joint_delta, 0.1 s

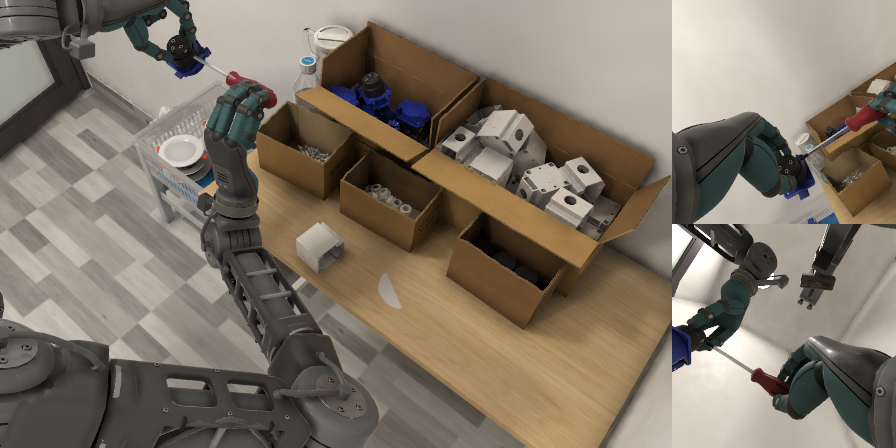R joints 47 39 -85 104 -109 -84 117, 507 -70 1019, 88 15 45, -46 7 88, 18, tips 15 31 123, 22 64 125, 5 64 124, -13 62 121. L joints 57 37 -51 134 21 -97 62, 509 91 1030, 41 -6 -91, -91 3 -41, 27, tips 14 -25 124, 23 -67 126, 6 -68 125, -11 -44 56. Torso joints 249. Base. Camera 91 -573 1579, 46 39 -80, 65 -76 0

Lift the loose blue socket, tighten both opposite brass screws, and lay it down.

R499496500497499500499485t501529488i499482493m500493497r501496498 L500500500500500500500485t502481495i499510497m501508498r500500500 B500500500
